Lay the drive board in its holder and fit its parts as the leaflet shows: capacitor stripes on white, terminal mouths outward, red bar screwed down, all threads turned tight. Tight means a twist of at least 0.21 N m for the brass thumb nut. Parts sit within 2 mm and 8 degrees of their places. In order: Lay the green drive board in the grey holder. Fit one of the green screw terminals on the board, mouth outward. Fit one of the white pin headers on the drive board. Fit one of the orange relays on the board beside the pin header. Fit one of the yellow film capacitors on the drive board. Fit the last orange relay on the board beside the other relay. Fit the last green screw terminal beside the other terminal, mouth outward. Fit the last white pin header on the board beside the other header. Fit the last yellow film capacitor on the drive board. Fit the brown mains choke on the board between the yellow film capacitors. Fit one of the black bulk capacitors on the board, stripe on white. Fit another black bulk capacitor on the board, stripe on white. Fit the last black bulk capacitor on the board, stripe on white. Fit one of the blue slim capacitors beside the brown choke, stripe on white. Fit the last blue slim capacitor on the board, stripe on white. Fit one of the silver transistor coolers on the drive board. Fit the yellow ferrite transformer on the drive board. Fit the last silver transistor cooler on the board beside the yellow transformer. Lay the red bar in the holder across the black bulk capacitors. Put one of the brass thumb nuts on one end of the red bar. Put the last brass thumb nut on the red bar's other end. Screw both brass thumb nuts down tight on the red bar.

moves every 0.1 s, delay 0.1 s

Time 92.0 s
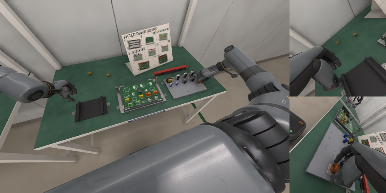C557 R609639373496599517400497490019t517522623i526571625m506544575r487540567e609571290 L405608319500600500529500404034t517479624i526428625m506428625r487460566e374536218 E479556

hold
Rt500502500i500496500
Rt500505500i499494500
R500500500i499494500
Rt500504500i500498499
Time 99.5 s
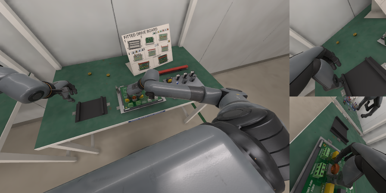C557 R483637337498598520400499494019t516521623i526571625m506543569r487540561e591589300 L405609319500600500529500404034t517479624i526428625m506428625r487460566e374536218 E479556

R502476500500501500500m500501504r500500504
R508470503500505500500m500501503
R517470508500511500500i500501500r500500502
R530479515500523500500m500500501
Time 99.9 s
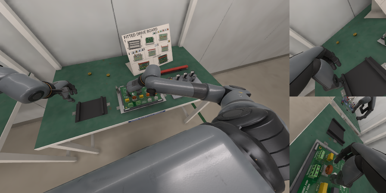C557 R485626338499598520400499500019t517522623i526571625m506544574r487540566e595584301 L405609319500600500529500404034t517479624i526428625m506428625r487460566e374536218 E479556

R540491521500533500500
R546498524500538501500
R549500525501539501500
R549500525501539500500
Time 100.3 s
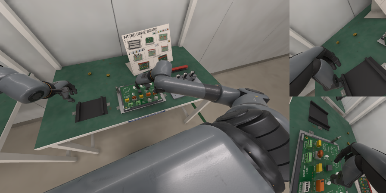C557 R504622347508598519412498548020t517522623i526572625m506544575r487540567e604583290 L404609319500600500529500404034t517479624i526428625m506428625r487460566e374536218 E479556

R549501526501540500500
R550501527501540500500
R550501526501539500500
R550501526500539500500
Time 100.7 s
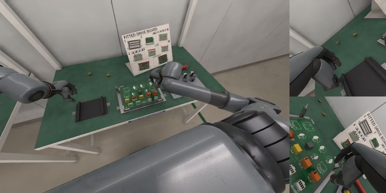C557 R526622358516598512454497589020t517522623i526572625m506544575r487540567e606586283 L405609319500600500529500404034t517479624i526428625m506428625r487460566e374536218 E479556

R550501526500539500500
R550501527501539499500
R550501527501540499500
R550501527500540500500
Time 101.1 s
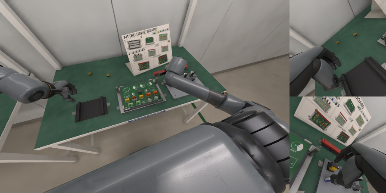C557 R548622369520598502512496599020t517522623i526572625m506544575r487540567e602591285 L404609319500600500529500404034t517479624i526428625m506428625r487460566e374536218 E479556

R550501527500539500500e486505517
R551501526500539499500e485502521
R551500526501539499500e482501523
R550500526501539500500e479498525
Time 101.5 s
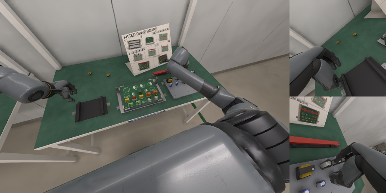C557 R571622380517598491566496575020t517522623i526572625m506544575r487540567e595592293 L405608319500600500529500404034t517479624i526428625m506428625r487460566e374536218 E479556

R550501526500539500500e477494529
R548501525500537500500e476489531
R543502522501533500500
R530506515501523499500
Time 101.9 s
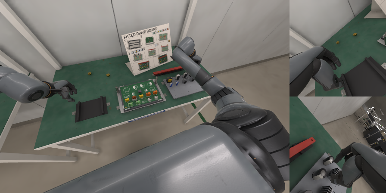C557 R592622391508598484596496527020t517522623i526572625m506544575r487540567e585587306 L405608319500600500529500404034t517479624i526428625m506428625r487460566e374536218 E479556

R517509508500513499500
R507507503
hold
hold
